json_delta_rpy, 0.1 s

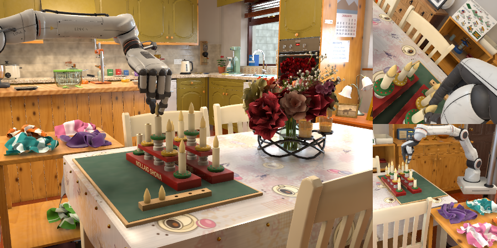R 699 240 990, 2 -3 -100, 62 -78 3, 2, tips 21 49 176, 22 82 178, 9 64 90, -14 60 80, -31 59 73. Camera 695 -863 1136, 8 98 -18, 100 -9 -1

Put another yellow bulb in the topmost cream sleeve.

{"arm": {"grip": 0.00, "thumb": {"thumb_x": -0.8, "thumb_y": -5.5, "thumb_z": 1.1}, "index": {"index_x": -1.3, "index_y": 5.2, "index_z": 1.9}, "middle": {"middle_x": 0.1, "middle_y": 0.0, "middle_z": 1.6}, "ring": {"ring_x": 0.2, "ring_y": -0.9, "ring_z": 1.9}, "little": {"little_x": -0.7, "little_y": -0.1, "little_z": 0.9}}}
